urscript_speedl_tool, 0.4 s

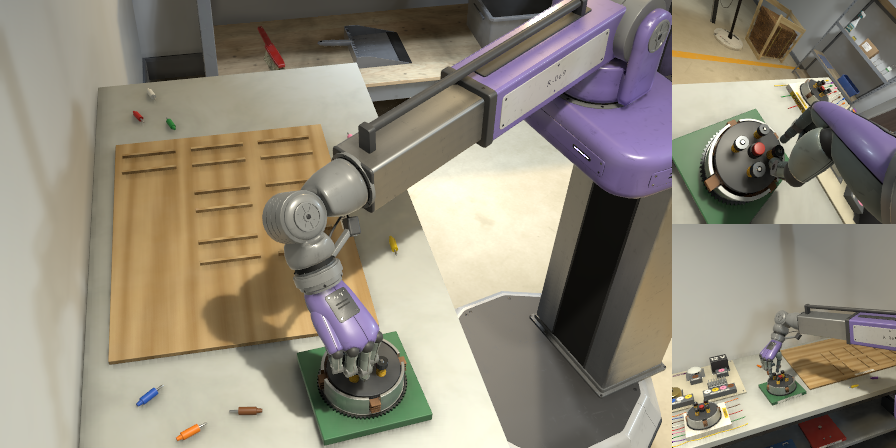R 28 894 709, -1 100 0, 64 1 -77, 11, tips 15 26 122, 15 69 123, 7 37 87, -9 31 79, -18 32 70. Base. Camera 1847, 0 67 74, 100 0 0

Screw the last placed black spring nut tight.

speedl(in_tool([-0.002, 0.001, 0.011, 0.00, -0.02, -1.78]), a=5)
rq_move(225)
set_thumb([0.000, 0.000, 0.000])
set_index([0.000, 0.000, 0.000])
set_middle([0.000, 0.000, 0.000])
set_ring([0.000, 0.000, 0.000])
set_little([0.000, 0.000, 0.000])
set_base([0.000, 0.000, 0.000])
